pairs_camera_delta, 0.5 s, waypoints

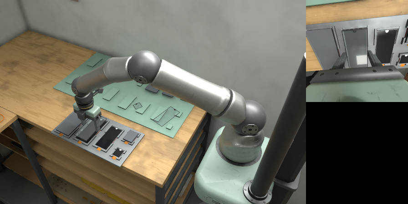R -275 103 1278, 1 73 68, 87 33 -37, 67. Base. Camera 990, -1 -73 -69

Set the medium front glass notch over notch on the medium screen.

position x=+0 y=+13 z=+12 grip=-5 | base forward=+0 left=+0 turn_left=+0.0
